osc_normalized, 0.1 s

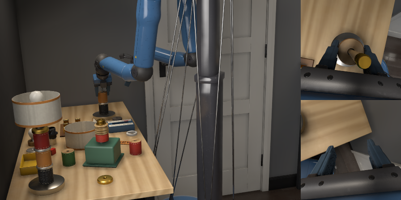R 445 -266 163, 49 -7 -87, 36 -89 28, 68. L 494 -49 141, 30 -39 -87, -79 -61 0, 51. Base. Camera -574 1772 659, 38 -89 -26, -92 -38 -4

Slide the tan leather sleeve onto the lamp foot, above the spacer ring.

[0.000, 0.000, 0.000, 0.000, 0.000, 0.000, -0.45, 0.000, 0.000, 0.000, 0.000, 0.000, 0.000, -0.38, 0.000, 0.000, 0.000]
